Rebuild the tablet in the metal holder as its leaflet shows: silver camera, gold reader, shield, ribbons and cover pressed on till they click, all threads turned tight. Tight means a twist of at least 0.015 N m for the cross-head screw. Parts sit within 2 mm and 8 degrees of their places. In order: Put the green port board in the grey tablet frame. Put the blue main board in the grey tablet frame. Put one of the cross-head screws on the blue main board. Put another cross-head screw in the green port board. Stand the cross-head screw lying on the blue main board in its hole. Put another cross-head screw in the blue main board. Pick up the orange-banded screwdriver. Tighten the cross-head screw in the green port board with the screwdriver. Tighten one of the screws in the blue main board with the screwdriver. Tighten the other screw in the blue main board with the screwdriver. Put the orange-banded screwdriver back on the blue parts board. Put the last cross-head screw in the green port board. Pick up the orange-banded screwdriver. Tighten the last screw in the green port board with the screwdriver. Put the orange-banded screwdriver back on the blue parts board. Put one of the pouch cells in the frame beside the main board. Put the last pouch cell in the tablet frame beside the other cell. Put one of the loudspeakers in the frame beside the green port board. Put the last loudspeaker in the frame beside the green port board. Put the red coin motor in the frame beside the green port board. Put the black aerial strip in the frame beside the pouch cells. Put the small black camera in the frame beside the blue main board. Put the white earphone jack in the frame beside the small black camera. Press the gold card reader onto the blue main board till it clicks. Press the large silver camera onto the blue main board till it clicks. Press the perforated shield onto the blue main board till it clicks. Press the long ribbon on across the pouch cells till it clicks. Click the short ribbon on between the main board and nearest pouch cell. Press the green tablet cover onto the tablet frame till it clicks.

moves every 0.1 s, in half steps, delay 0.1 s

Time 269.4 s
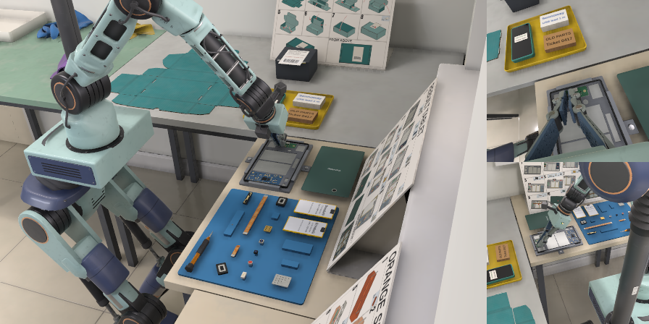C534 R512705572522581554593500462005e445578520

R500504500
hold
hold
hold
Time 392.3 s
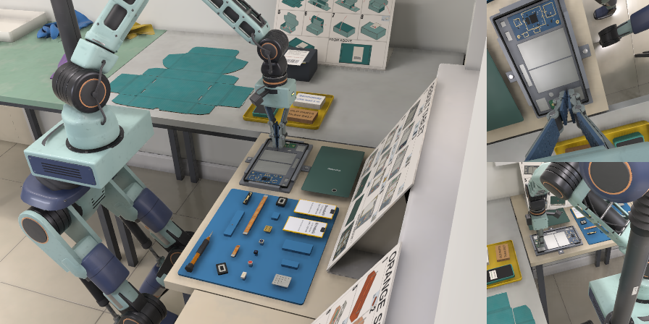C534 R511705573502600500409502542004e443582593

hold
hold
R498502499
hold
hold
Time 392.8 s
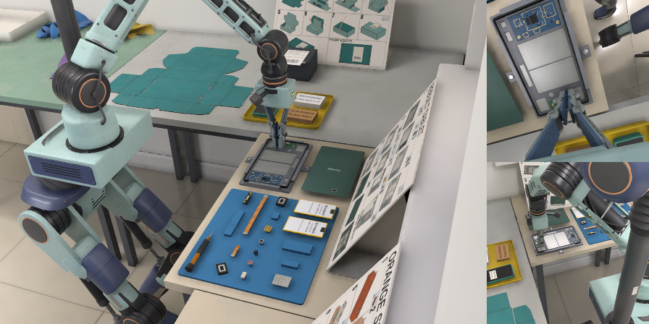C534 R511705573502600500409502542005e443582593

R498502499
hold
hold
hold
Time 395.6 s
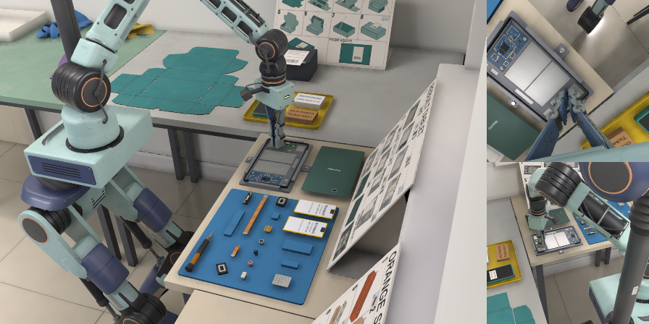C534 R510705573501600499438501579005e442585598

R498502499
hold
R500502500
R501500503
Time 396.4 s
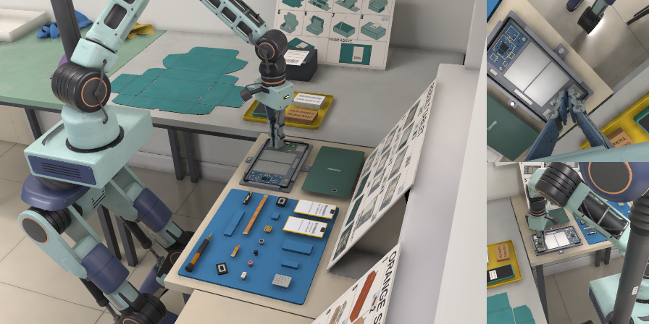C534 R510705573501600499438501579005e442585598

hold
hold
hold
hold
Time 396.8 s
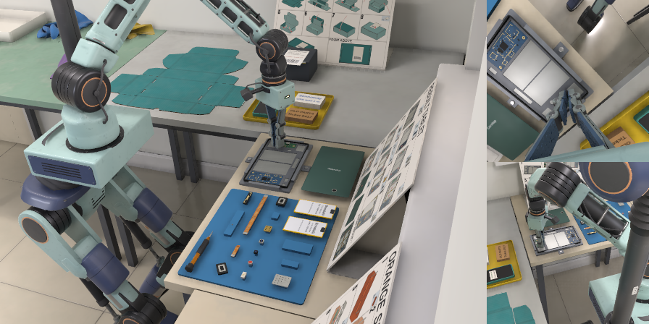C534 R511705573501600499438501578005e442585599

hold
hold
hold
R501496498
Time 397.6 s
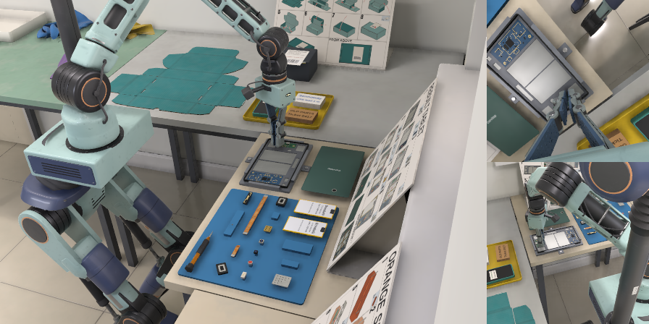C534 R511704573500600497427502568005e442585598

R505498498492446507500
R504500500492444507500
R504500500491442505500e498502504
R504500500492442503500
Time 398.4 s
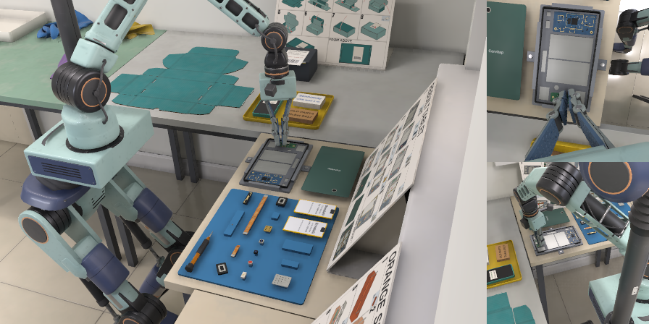C534 R513703573503598483401501489005e441583597

R503500504490442497500
R503498504490444497500
R502498501491446496500
R501498503492444494500
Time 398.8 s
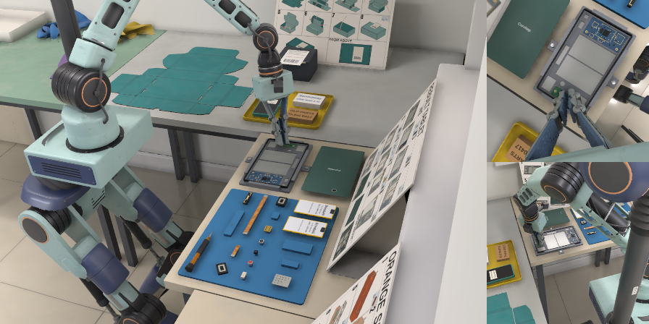C534 R514703573514597479415501448005e437579596

R500500504494450495500
R501500503495470497500
hold
hold
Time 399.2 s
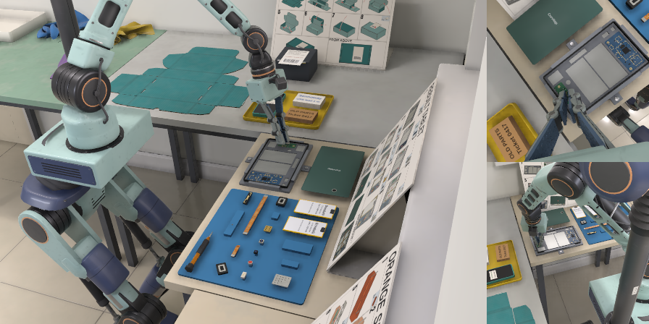C534 R514703574522595480430501429005e435577594

hold
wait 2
R500502500499500497500
R502504501
R500506500
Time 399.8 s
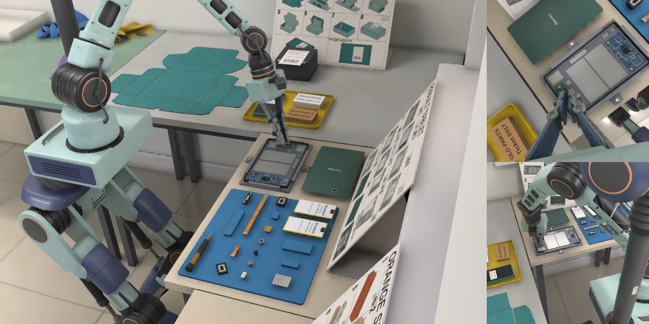C534 R514703574523595479430501429005e434577594

hold
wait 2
R502500501
hold
R502502501
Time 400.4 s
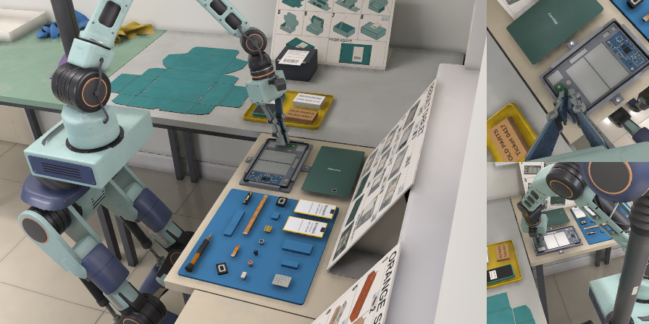C534 R514704574523595479430501429005e435577595

hold
hold
hold
hold
R499500502500500504500
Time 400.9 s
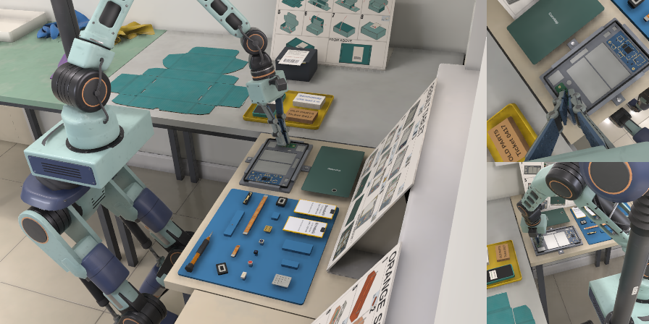C534 R514704574523595479430501429005e435577595

R497500501501500507500
R500500500502500505500
R500500500
hold
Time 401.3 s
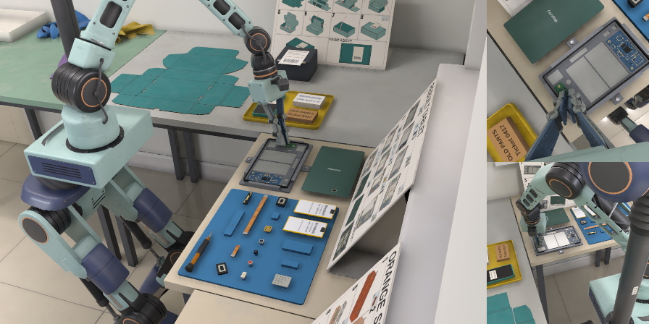C534 R514704574519596480430499429005e436578594

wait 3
R500500500498500499500
R500502500
hold
R501502498
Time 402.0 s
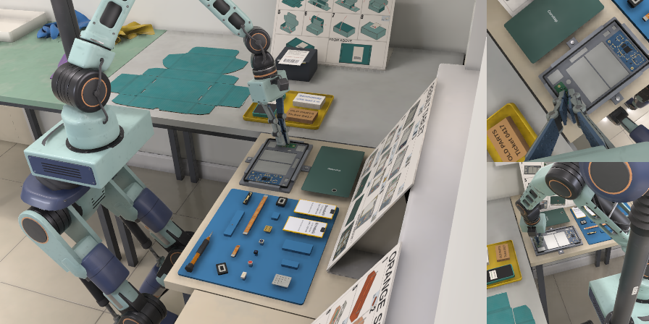C534 R514704574520596479430499429005e436578594

hold
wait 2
R500502500
R500506500
hold
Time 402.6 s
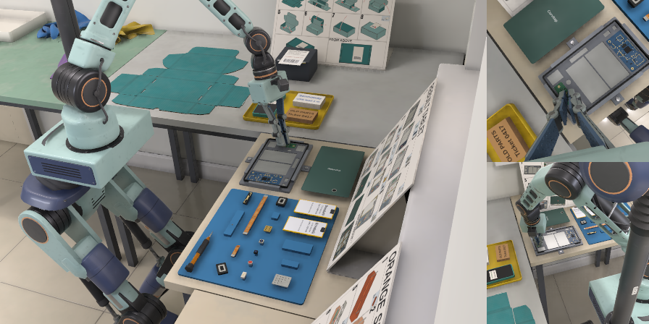C534 R514705574520596479430499429005e436578594

hold
hold
hold
R498502499
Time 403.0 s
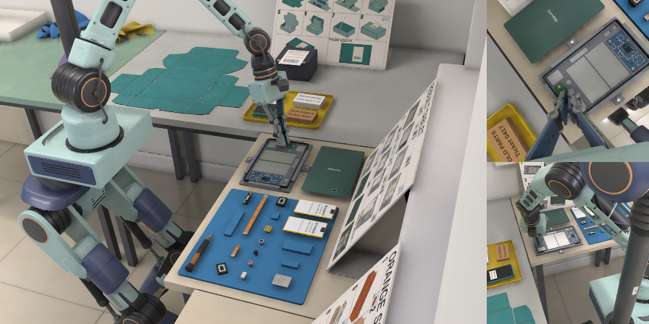C534 R514705574520596479430499429004e436578594

R498498499
R498494499
R500490500500498500500
R499484497500486500500
R497480492500470500500
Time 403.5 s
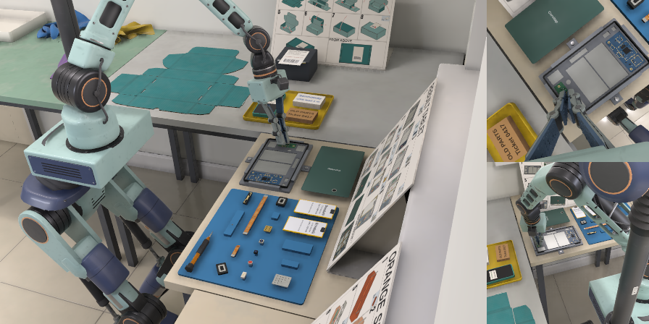C534 R514703574520596480433499426004e435576593

R493482483500456500500
R489486477502448501500
R485492475502444501500
R486494473503444504500
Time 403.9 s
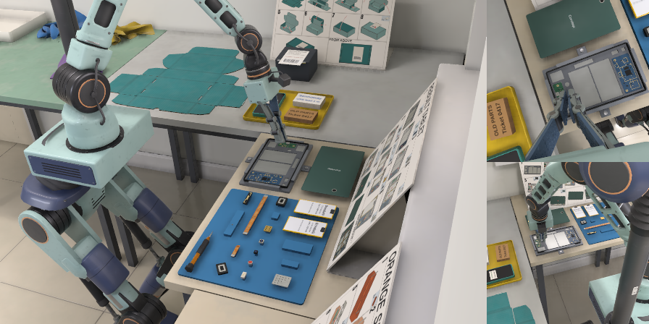C534 R512700569526596489465499406004e433569579

R489496477504448515500
R492498476504452524500e527500440
R492500476502450519500
R487500476501446507500
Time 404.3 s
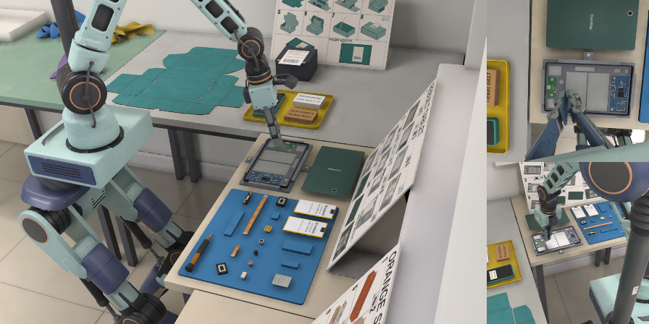C534 R509699564517599499503499400004e437567565

R483500476504448491500
R480500477507450481500
R481500475506450483500
R484502474505448489500
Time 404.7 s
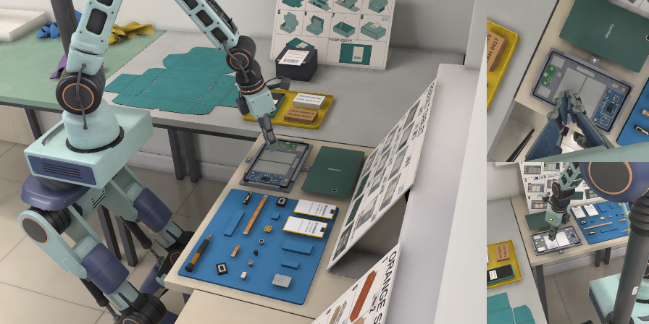C534 R505699559524596510541499409004e433564551

R484506472504446495500
R484508472503444499500
R484510474502442501500
R485514477500444500500
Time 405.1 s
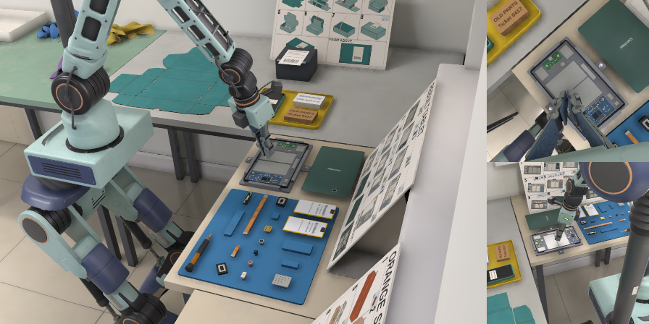C534 R502701553520596521575499433004e434565537

R489518481500454500500
R493518488500466500500
R496512494500482500500
hold
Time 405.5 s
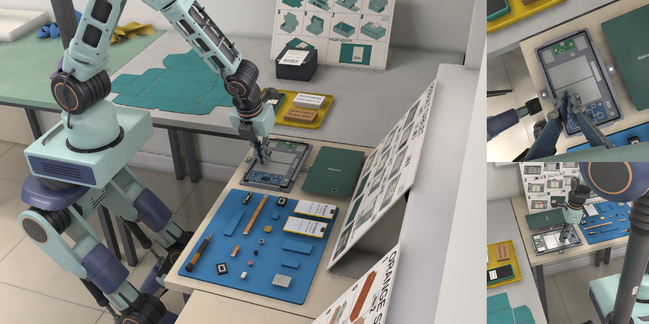C534 R500704550514596525589499455004e436568530

hold
R500500500500500500500
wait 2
R500504500
R500506500
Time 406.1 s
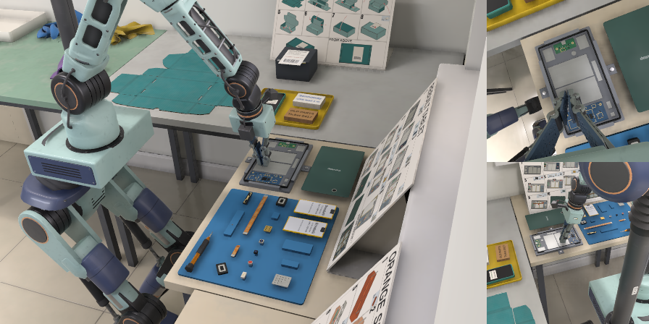C534 R500704550513596525589499455004e437568530

hold
R500502500
hold
R500502500500500500504
hold
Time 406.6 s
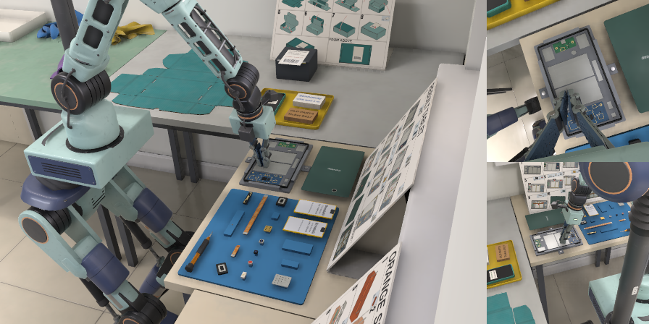C534 R500705550513596525589499455004e437569529

R500500500
R500498500
R500494500
R500492500
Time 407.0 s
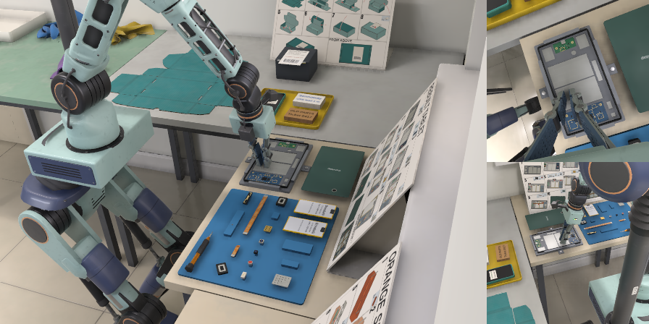C534 R500705550513596525589499455010e437568530

R500492500
R500494500e499496511
Re500498509
hold
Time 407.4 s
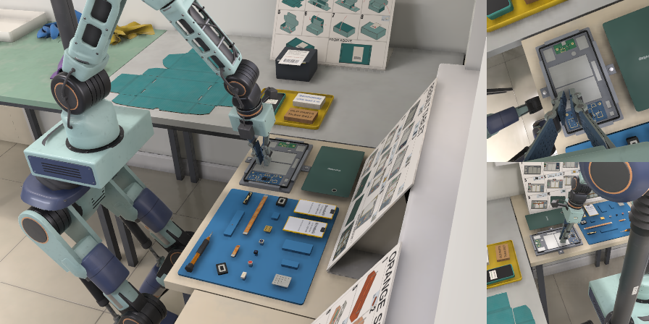C534 R500703550513596525590499455010e436568531

hold
R500494500502510501500
R500488500504522497500
R499490497507538495500
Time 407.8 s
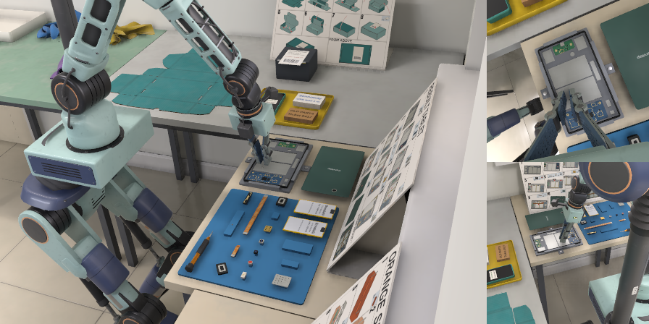C534 R500702550516595525586499448010e434567531

R499494497510550494500
R499498497508556493500
R499500497506558492500
R499502497503554499500
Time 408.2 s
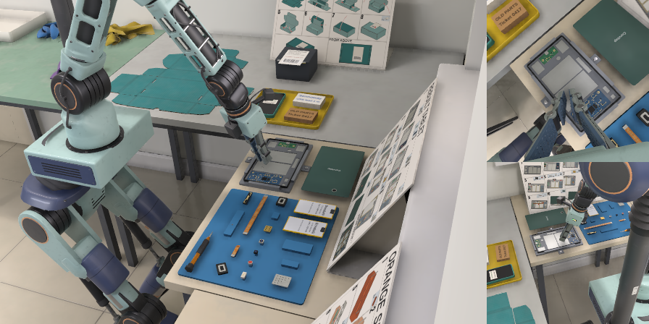C534 R500701549531592521558499418010e429564532

R499502497496550509500
R504500502493540514500
R506500501493532519500e516500572
R504502495492530521500
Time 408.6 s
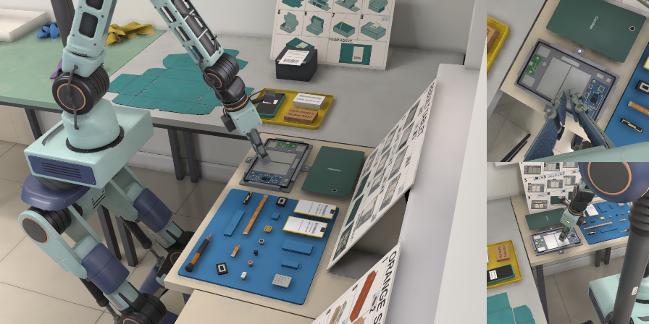C534 R500701549527596509529501404010e431563547

R504502495494538522500e521510553
R504500497495546520500
R501500494497554512500
R499502497498556499500
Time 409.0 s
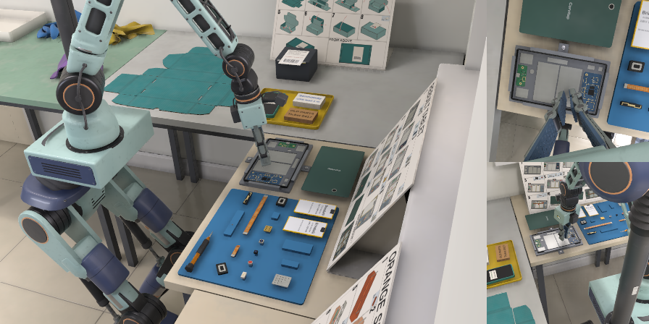C534 R501702548516599499496500400010e435565557

R496500498496556485500
R495500497493552474500
R494498499487546472500
R493500501486538473500
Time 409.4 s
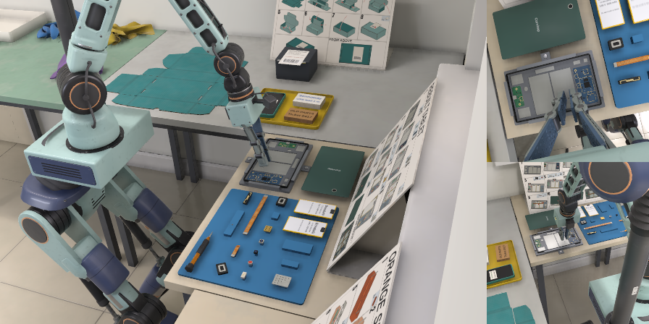C534 R500702548528595486458500409010e430564569

R495502502485532475503e474520603
R494502499484532474500
R496500503481534475495
R497498505478536476500
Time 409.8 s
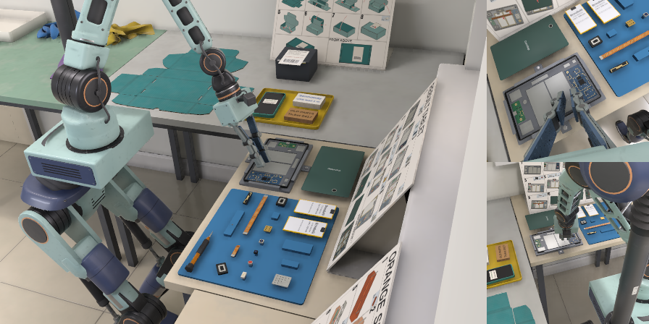C534 R499702548540586468437500423013e424572595

R496500503476540477500e445612664
R498500504475546479500
R500500504481554484500e463630613
R502502505485558490500
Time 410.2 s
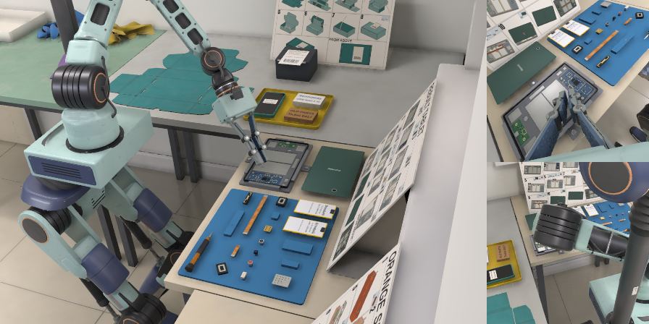C534 R498702549535573442414500449006e413597625

R502504501487558494500
R501504503488556497500
R502502501487558498500
R504502502487558500500
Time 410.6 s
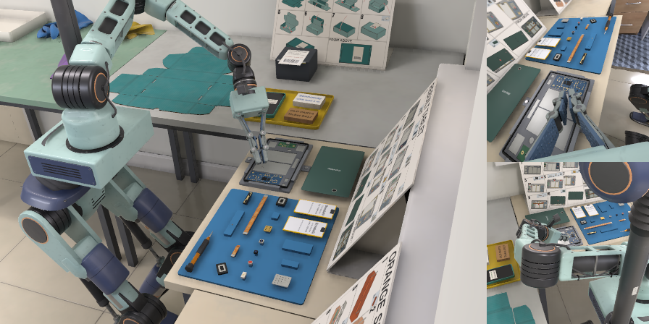C534 R499702550507566425400501491006e420619633

R502504501488558501500
R503504499488554501500
R503506499490546502500
R501506498494532504500
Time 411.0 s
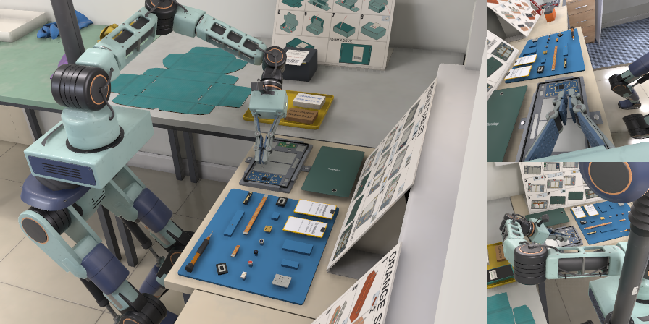C534 R499703551476559423405501531006e437632629

R499504497497516501500
R501502498500504500500
R500500500
hold
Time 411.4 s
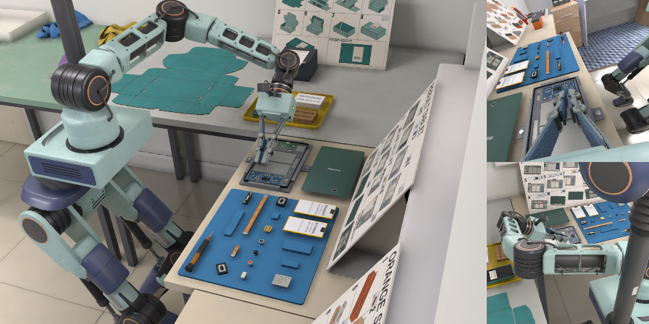C534 R499703550470558424407500537006e441634627

hold
R500500500500500500504
hold
hold
hold
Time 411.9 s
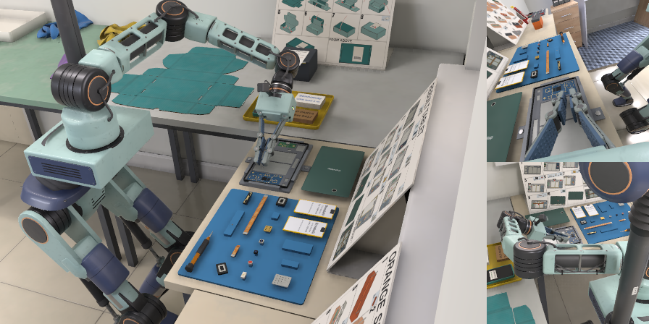C534 R499703550470558424407500537010e441634627

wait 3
R500500500500500500503
R500500500500500500503
R500500500500500500503
R500500500500500500495
hold
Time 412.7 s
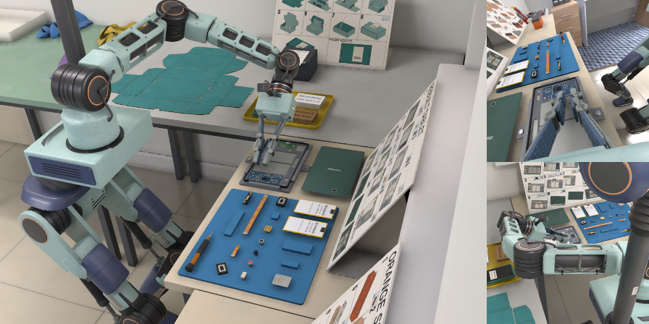C534 R499703550470558424407500537013e441634627

hold
hold
R500500500500500500505
hold
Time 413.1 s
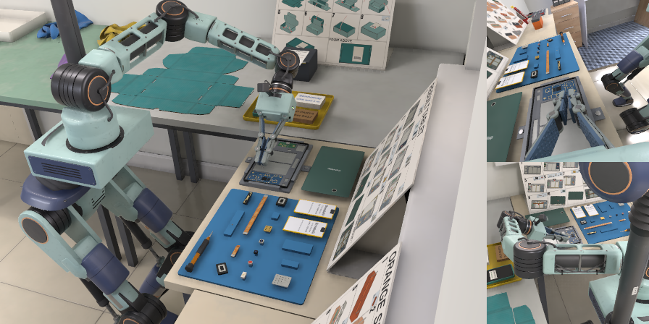C534 R499703550470558424407500537005e441634627

hold
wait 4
R500500500500500500503
R500500500500500500503
R500500500500500500503
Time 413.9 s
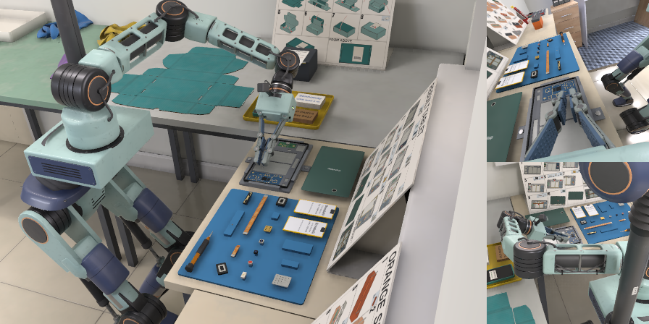C534 R499703550470558424407500537012e441634627

R500500500500500500496
hold
hold
hold
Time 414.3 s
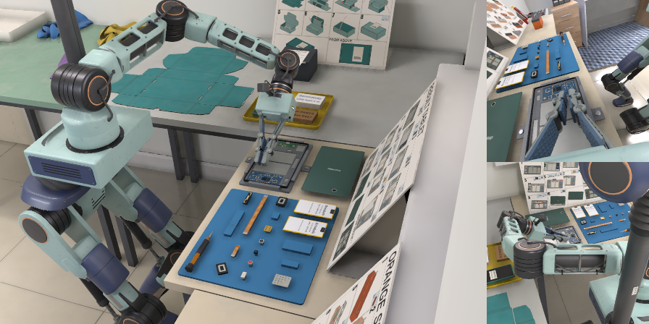C534 R499703550470558424407500537007e441634627

R500500500500500500504
hold
hold
R500500500500500500497
hold
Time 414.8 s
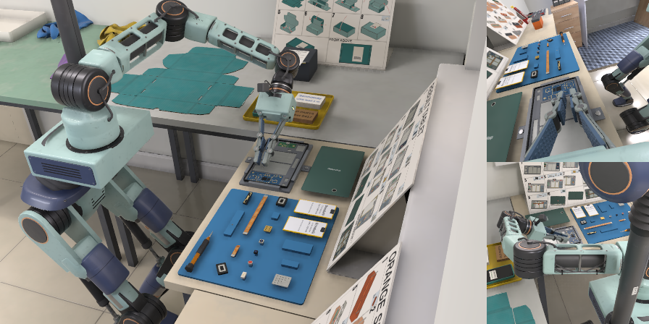C534 R499703550470558424407500537010e441634627

hold
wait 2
R500500500500500500505
hold
hold
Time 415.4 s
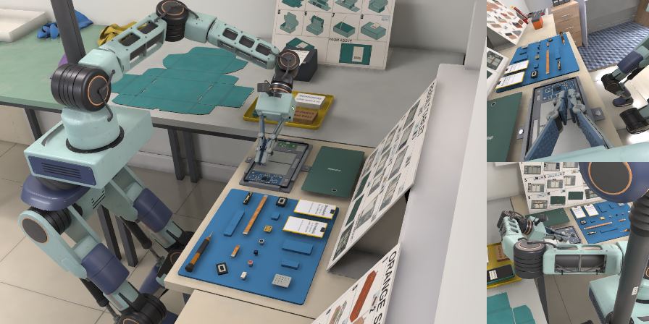C534 R499703550470558424407500537007e441634627

hold
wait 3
R500500500500500500503
R500500500500500500503
R500500500500500500503
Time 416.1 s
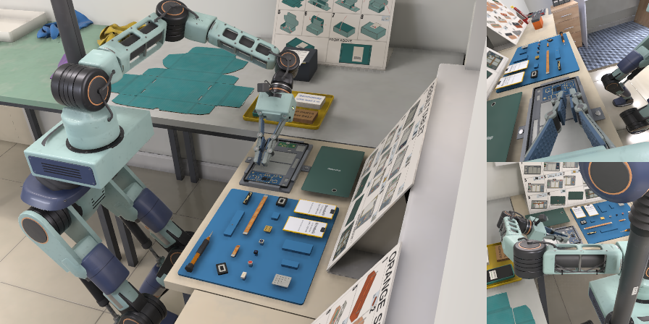C534 R499703550470558424407500537013e441634627

R500500500500500500495
hold
hold
hold
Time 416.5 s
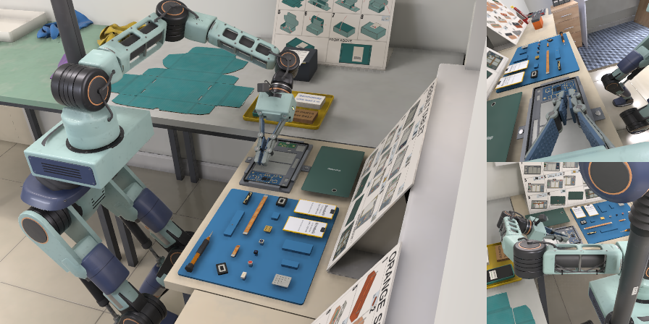C534 R499703550470558424407500537005e441634627

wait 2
R503502504
R505504504
R503506504
R500506500
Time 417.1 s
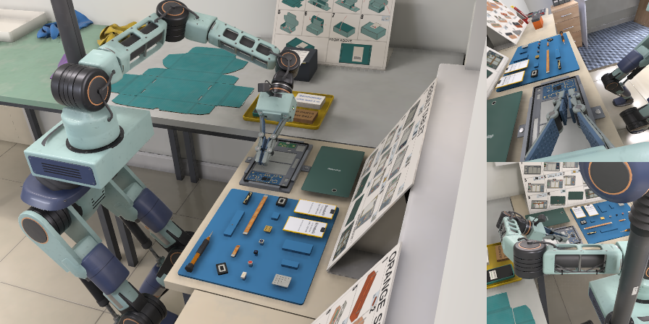C534 R500704551470558424407501537005e441634627

hold
hold
hold
R500502500
R500502500502500501500
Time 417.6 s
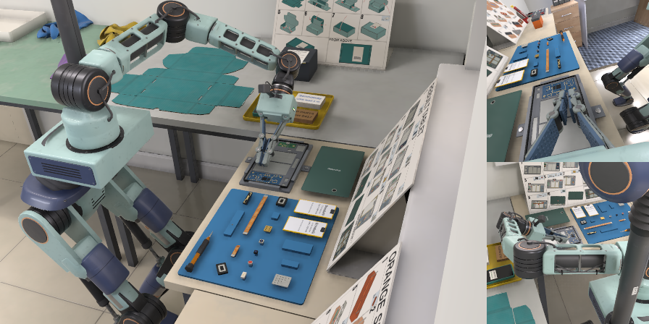C534 R500705551470558424407501537005e441635627

R500504500
R500504500
hold
hold
